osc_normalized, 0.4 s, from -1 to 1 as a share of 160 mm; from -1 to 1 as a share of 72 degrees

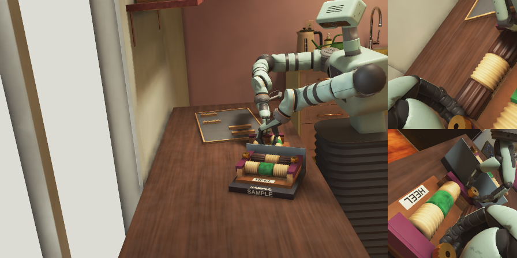R 432 121 68, 1 -1 -100, 9 100 -1, 18, tips 12 23 104, 21 54 105, 5 54 104. L 443 285 69, -2 0 -100, -97 26 2, 19, tips 13 -23 104, 20 -53 105, 6 -55 105. Base. Camera 609 1730 625, 7 -95 -31, -100 -5 -8

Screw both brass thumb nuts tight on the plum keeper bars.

[-0.002, 0.004, -0.002, 0.002, 0.002, -0.415, 0.91, 0.000, 0.000, 0.000, 0.000, 0.000, 0.000, 0.000, 0.000, 0.000, 0.002, 0.005, 0.004, -0.002, -0.003, -0.416, 0.90, 0.000, 0.000, 0.000, 0.000, 0.000, 0.000, 0.000, 0.000, 0.000, 0.000, 0.000, 0.000]
